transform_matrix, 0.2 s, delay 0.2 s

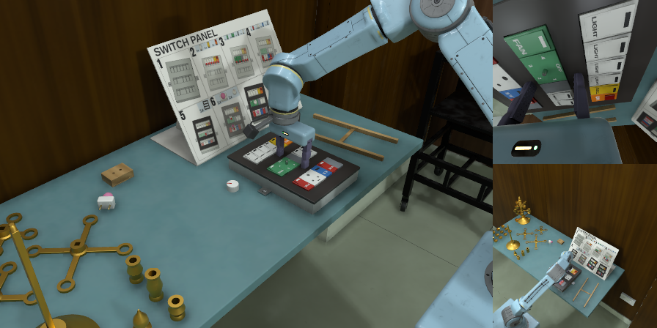R 630 14 869, 0 0 -100, 100 -1 0, 64. Camera 52 750 1475, 57 -60 -57, -73 -69 0
matrix: 0.008 1.000 -0.001 0.630 1.000 -0.008 0.003 0.014 0.003 -0.001 -1.000 0.869; gripper: 0.064

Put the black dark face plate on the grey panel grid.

matrix: 0.008 1.000 -0.003 0.630 1.000 -0.008 0.007 0.014 0.007 -0.003 -1.000 0.880
